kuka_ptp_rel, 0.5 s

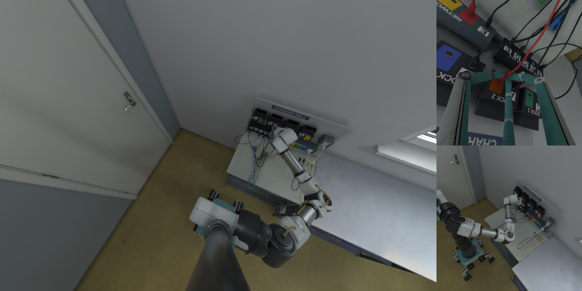R joints 54 38 -63 103 40 -68 -41, 728 -123 975, 57 20 -80, -20 97 10, 4, tips 0 -17 197, 0 3 200, -5 1 201. Torso joints 440. Base. Camera 37 18 1942, 38 18 -91, 41 -91 0

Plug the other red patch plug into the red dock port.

PTP_REL {A1 0.20, A2 -0.35, A3 -0.03, A4 -0.68, A5 0.12, A6 0.17, A7 -0.29}
GRIP(82.7)
SET_thumb({thumb_x 0.0, thumb_y 11.1, thumb_z -8.0})
SET_index({index_x -10.9, index_y -6.9, index_z -14.0})
SET_middle({middle_x 12.1, middle_y -6.9, middle_z -14.0})
